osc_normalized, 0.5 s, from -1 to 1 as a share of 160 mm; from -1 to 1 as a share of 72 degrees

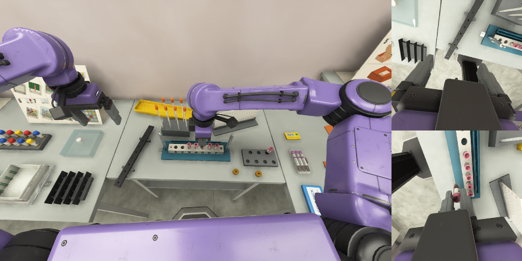R 391 -41 180, 0 -1 -100, 100 -8 0, 17. L 415 283 291, 0 0 -100, 0 -100 0, 94. Base. Head -3 56. Camera 121 -3 648, 56 -3 -83, -5 -100 0

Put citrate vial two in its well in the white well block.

[0.190, 0.365, -0.374, 0.000, 0.000, 0.000, 0.75, 0.000, 0.000, 0.000, 0.000, 0.000, 0.000, -1.00, 0.000, 0.000, 0.000, 0.000, 0.000]
